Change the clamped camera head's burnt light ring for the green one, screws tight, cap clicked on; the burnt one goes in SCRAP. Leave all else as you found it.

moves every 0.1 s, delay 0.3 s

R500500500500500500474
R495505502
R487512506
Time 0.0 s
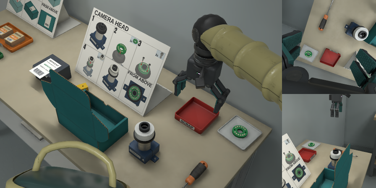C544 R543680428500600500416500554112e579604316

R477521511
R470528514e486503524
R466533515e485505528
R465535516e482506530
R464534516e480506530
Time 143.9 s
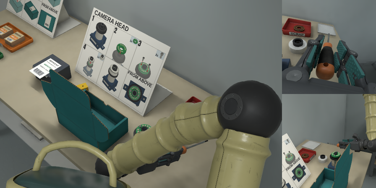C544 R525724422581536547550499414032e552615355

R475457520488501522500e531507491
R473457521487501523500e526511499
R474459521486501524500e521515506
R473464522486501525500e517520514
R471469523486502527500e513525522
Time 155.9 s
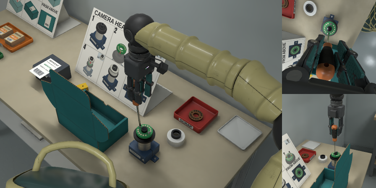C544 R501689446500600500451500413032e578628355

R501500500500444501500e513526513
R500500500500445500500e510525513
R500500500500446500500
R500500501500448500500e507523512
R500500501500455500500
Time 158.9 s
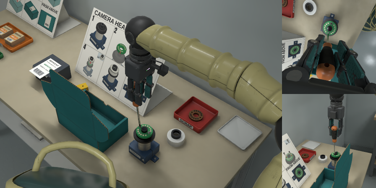C544 R501691446499600501426499433032e578627354

R500504500499559499500e466474487
R500504501499558499500e464475487
R501504501499558499500e461477488
R501504501498558499500e458478488
R501504500499558499500e455480488
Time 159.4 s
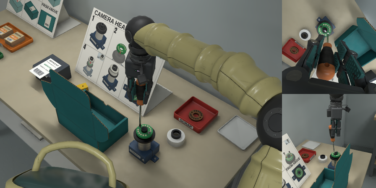C544 R501691447498600501410498543032e560610345

R501504500499558499500e453482488
R501504500499559499500e451485490
R501503500499558499500e451487491
R501500500499541499500
R500496500e491498497
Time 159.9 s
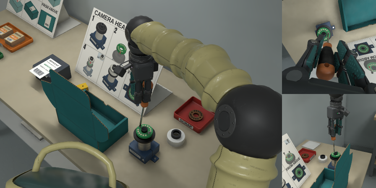C544 R501691447499600501495499600032e537600338

R500495500500486500500e520504502
R500496499500459501500e539509508
R499499499500444501500e547514512
R498500499500441500500
R498500499499440500500e544521515
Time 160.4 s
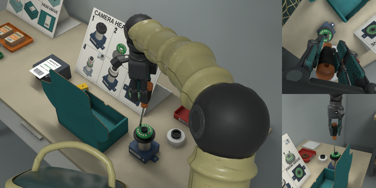C544 R501690447500600500512500599032e532599337

R499499499499441500500
R500500499499441501500e540525516
R499500499500440501500
R499500499500440500500e534527517
R499500498500441500500
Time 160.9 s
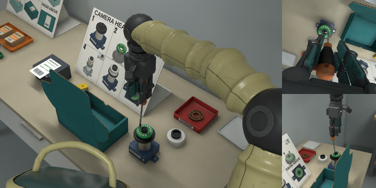C544 R501690447500600500411500546032e560611345

R500501499499441500500e527528516
R501500499499442500500
R500500500500443500500e521528515
R499500499500443500500
R501500499500444500500e517527514
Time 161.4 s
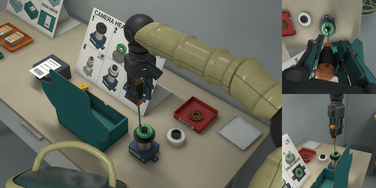C544 R501690446500600499419500441032e576625354

R501499500500445501500
R500500501499445501500e513526514
R500500500499445500500e510526515
R499501501500446500500
R500500501500446500500e508523512
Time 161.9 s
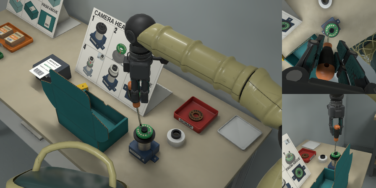C544 R502690446500600500511500401032e585639361

R500499500500447500500
R500500501500454500500e505520510
R499500500500463501500
R499500500500479500500
hold
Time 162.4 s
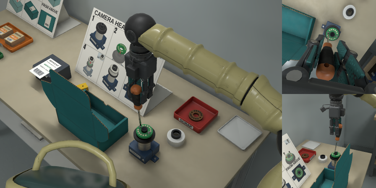C544 R502690447501600500588500453032e588651367

R499500500500499500500
R500500500
hold
R500504500
R499508500
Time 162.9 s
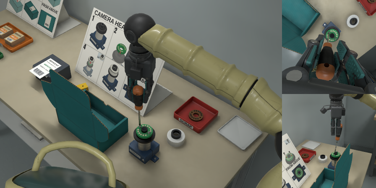C544 R502690447500600500596500470032e589653368

R500507500
hold
hold
R499503500
R499503500500502499500e500503502
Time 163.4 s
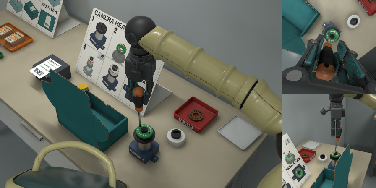C544 R502691447500600500595500470032e589654368

R500503500500520499500e499496498
R500503500499542500500
R500504499500553500500e495479490
R500504499500555499500e493478490
R500503500499556498500e490477490
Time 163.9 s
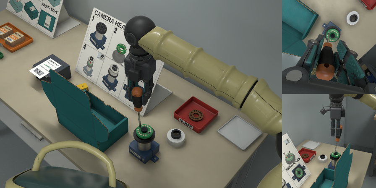C544 R502692446499600500582501443032e589651367

R501503500498556498500
R500504500498555499500e487475489
R500504499499555499500e487476489
R500504499499556499500e485476488
R500504500498557499500e482474488
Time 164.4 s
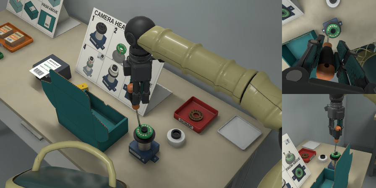C544 R501692446499600501494501400032e584638360

R500504500498558499500e479473488
R499504500499558499500e477473487
R500504500499558499500e475473487
R500504501499558499500e472473487
R500504501499559499500e469474487
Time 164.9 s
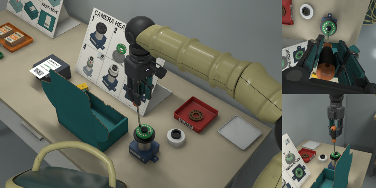C544 R501691446499600501410499455032e575624353

R501504501499558498500e466475487
R501504500499558498500e463475487
R501504500498558499500e461476487
R501504500498558499500e459478488
R501504500498558499500e456480488
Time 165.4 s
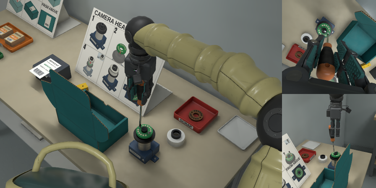C544 R501692447499600501418498558031e560611345

R501504500499558499500e455482488
R501504500500559499500e453484489
R501501500500546500500
R500497501500523500500
R500495500500493500500
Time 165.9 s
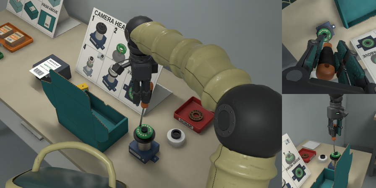C544 R501692447500600500512500599031e538600338

R499495500500464500500e529507505
R499498499500446500500e544514511
R499500500500441500500
R498500499500440501500e544521515
R498499498499440500500
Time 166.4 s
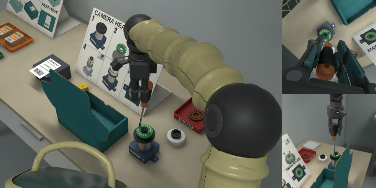C544 R501690447500600500485500599031e543602340

R500500499499440500500e539525517
R499500499499440500500
R500500499500440501500e533527516
R500500499500440501500e531529516
R500500499500441500500e527529517
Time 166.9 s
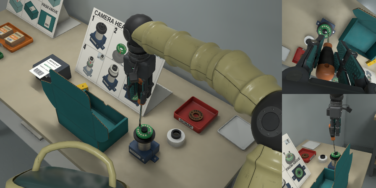C544 R501690447500600500404500529031e564614347

R500500499500442500500
R499500499499443500500e520527516
R500500499499443500500
R501501500500443500500e517528515
R500500499500444500500
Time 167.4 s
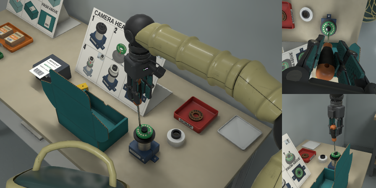C544 R501690446500600500431500428031e578629356

R500500500500446500500e512526513
R500500500500446500500
R500500501499445500500e509525513
R500499500499445500500
R499500501500446500500e507524512
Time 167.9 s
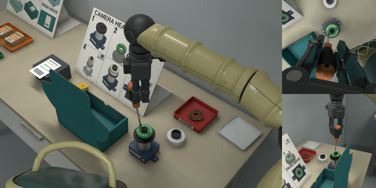C544 R502690446500600500526500404031e586642363

R499500501500453501500
R500500501500461501500e504518509
R500500500500475500500
hold
hold
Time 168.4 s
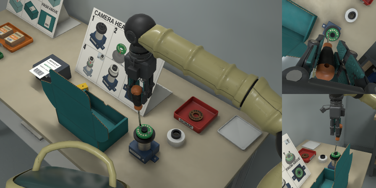C544 R502690447500600500590500456031e589652368

R499499500500500500500
hold
hold
R500503500
R499508500
R499508500
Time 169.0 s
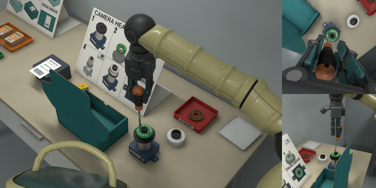C544 R502690447500600500595500470031e589655369

hold
hold
hold
R500503500500523500500e499494497
R500503500500545500500
R500504500500554499500e495480490
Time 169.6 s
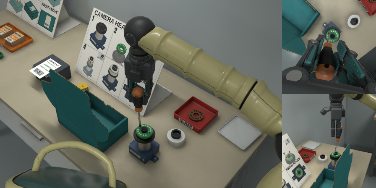C544 R502692447500600500595500470031e589655369

R500504500499555499500e493480491
R500504500499555499500e491477490
R501504500499556499500e489475489
R501504500499556498500e488476489
R501504500498556499500e487476489
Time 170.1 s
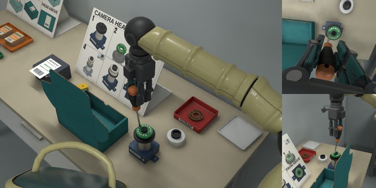C544 R501692447499600500542501409031e587645364

R500504500499556499500e485475488
R500504499499557499500e483473488
R500504500499558499500e480472487
R500504500499558499500e478473487
R500504500499558499500e475474487
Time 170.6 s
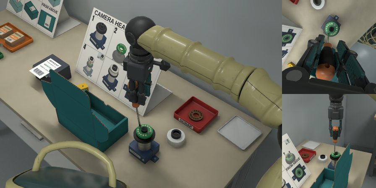C544 R501692447499600501444500417031e580631357

R501504500498558499500e472473487
R501504500498558499500e470473487
R500504500499558498500e468474487
R500504500499558498500e465475487
R501504500499558499500e462476487
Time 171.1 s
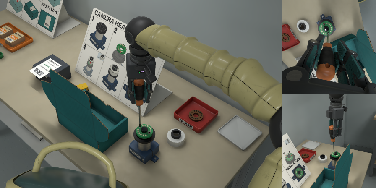C544 R501692447498600501401498510031e568617349

R501504500499559499500e460477487
R501504500499558500500e458479488
R501504500499558500500e455481489
R501504500499558500500e453484489
R500501500499543499500e464489492
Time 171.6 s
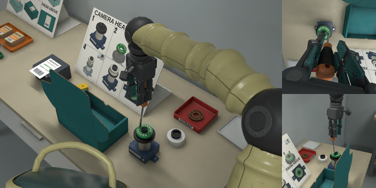C544 R501692447499600501461498592031e549604341

R500496501500520499500
R500495501500490500500
R500496500500461500500e531509507
R499499499500445500500e544515511
R499500499500441501500
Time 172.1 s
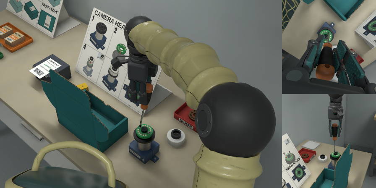C544 R501691447500600500528500596031e536600338

R499499499499440501500e543522515
R499499499499440500500
R499501500500440500500e536526517
R499500499500441500500
R500500499499441500500e531528517
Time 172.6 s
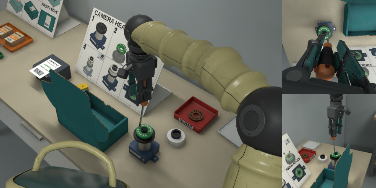C544 R501690447500600500432500574031e559610345

R499500499499443500500
R499501500500443500500e525528516
R499500499500443500500
R500500499499443500500e520528515
R500500499499443500500
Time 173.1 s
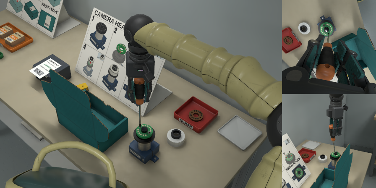C544 R501691447500600500404500473031e575624353

R501500500500444500500e516527514
R500499500500444500500
R500500500500445500500e512526514
R499501500500446500500
R500501500499445500500e509526513
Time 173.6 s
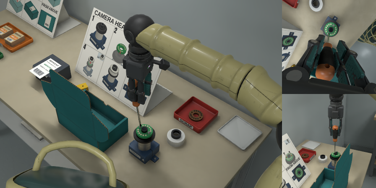C544 R502690446500600500477500403031e584638361

R500500500499446500500
R500500501500446500500e506523512
R499499501500452500500
R500500500500461500500e503516508
R499500500500476500500
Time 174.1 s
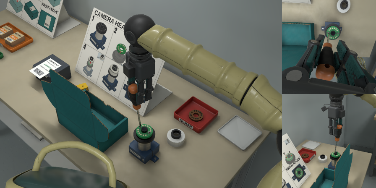C544 R502690447501600500570500429031e588651367

R500500500500490500500
hold
hold
R499501499
R499503498
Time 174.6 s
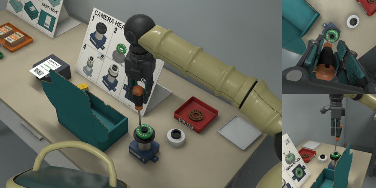C544 R502690447501600501596500471031e589656369

R499505498
R500506499
R500505500
R500503500499500500500
hold
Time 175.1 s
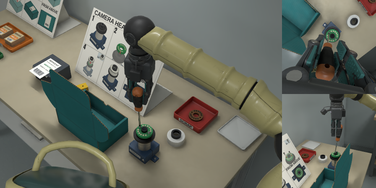C544 R502692446501600501596500471031e590656369

hold
R500503500500523500500e499494497
R499503500500546500500e497485493
R499503500499555499500
R499503500499555499500e492477490
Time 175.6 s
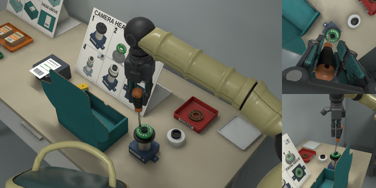C544 R501692446500600500596500471031e590656369

R500503500499555499500e492479491
R501503500499555499500
R501503500498555499500e488476490
R500503500498555499500
R500503500498555499500e485476490
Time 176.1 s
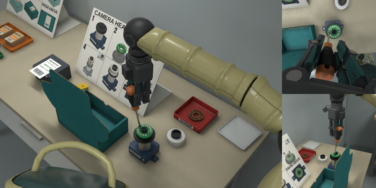C544 R501692446499600501523501403031e586643363

R500503500498556499500
R500503500498555499500e481476490
R500503500498556499500
R501503500498556499500e478476489
R501504500498556499500
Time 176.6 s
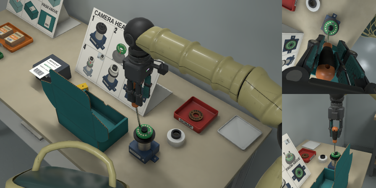C544 R500692447499600501429500429031e579629356

R501504500498555499500e475476489
R501504500498555499500e473477489
R501504500498555499500e470477488
R501504500499556499500e466477487
R501504500499557499500e464477487
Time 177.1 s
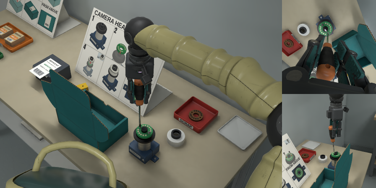C544 R501692447499600501403499523031e567616349

R502504500498554499500e464480489
R502504500498535499500
hold
R501503500499505500500
hold
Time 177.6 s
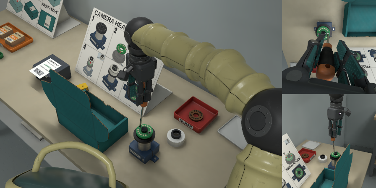C544 R501692447499600501462499592031e552606342

hold
R500502500499498500500
R501500500499495500500
R500491500499496500500
R500483500499495500500
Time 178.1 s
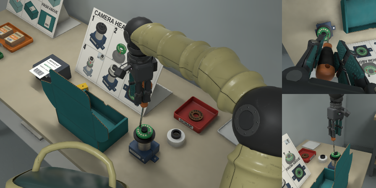C544 R501692447500600501465499594031e551606342

R499485499500476500500e516507503
R500495498500455500500e532517510
R503500497499446500500e537522512
R504500495499445500500
R503499493500444500500e534524510
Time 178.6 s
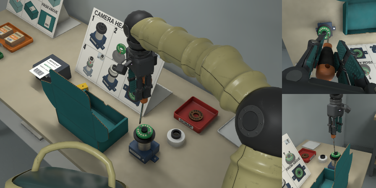C544 R501687447500600501440499580031e558609344

R505500493500444501500e534526510
R507501493499444501500e532526510
R507500492499443500500e530526510
R506499492500444500500e527526509
R506500493500444500500e524526509
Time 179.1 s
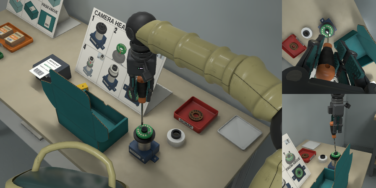C544 R504687444499600500401499489031e577622349

R506501494499444500500e522527509
R506500495499444500500e519526510
R504500496500444500500e517526510
R503500497500444500500e514526511
R502500498500445500500
